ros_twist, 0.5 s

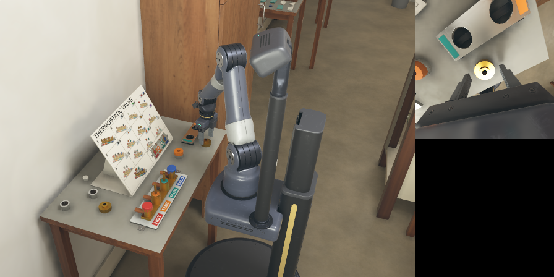R 297 -255 37, 0 0 -100, -26 -96 0, 66. Base. Camera -205 1280 1218, 25 -77 -59, -95 -32 3

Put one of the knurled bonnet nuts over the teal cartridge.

twist: {linear: {x: 0.001, y: -0.001, z: -0.036}, angular: {x: 0.00, y: 0.00, z: 0.00}}
gripper: {position: 0.066}
cmd_vel: {linear: {x: 0.000, y: 0.000}, angular: {z: 0.000}}
